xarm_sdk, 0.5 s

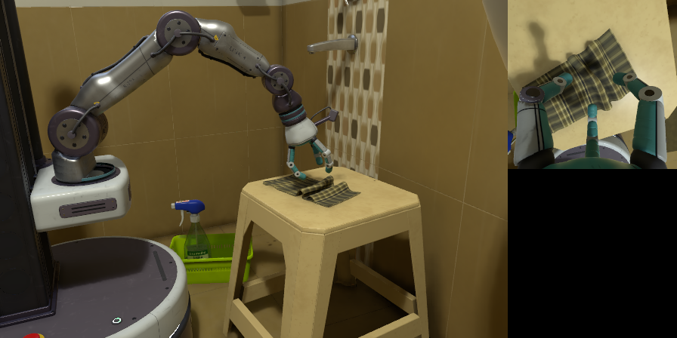R 566 -132 483, 39 -10 -92, -63 -75 -18, 60, tips 0 -36 123, 32 18 123, -31 18 123. Camera 87 -966 785, 34 89 -30, 93 -37 -3
arm.set_servo_cartesian([566.4, -131.8, 482.6, -168.7, -20.7, -44.3])
arm.set_gripper_position(424)
arm.move_thumb(0.0, -36.3, 123.0)
arm.move_index(31.9, 18.4, 123.0)
arm.move_middle(-31.5, 18.2, 123.4)

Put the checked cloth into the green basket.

arm.set_servo_cartesian([569.3, -132.8, 449.4, -168.4, -20.8, -44.2])
arm.set_gripper_position(351)
arm.move_thumb(0.0, -31.3, 123.0)
arm.move_index(25.3, 14.8, 123.0)
arm.move_middle(-27.5, 15.2, 123.4)
